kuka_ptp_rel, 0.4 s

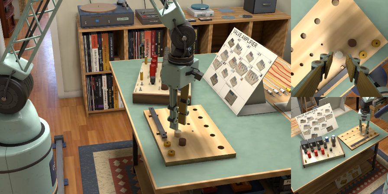R joints 9 25 124 0 30 43, 621 -92 87, 0 0 -100, -79 -61 0, 40. Torso joints 32. Camera 233 -1270 809, 19 87 -45, 98 -22 0

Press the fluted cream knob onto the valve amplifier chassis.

PTP_REL {A1 -0.06, A2 2.15, A3 0.74, A4 -0.02, A5 -2.89, A6 0.09}
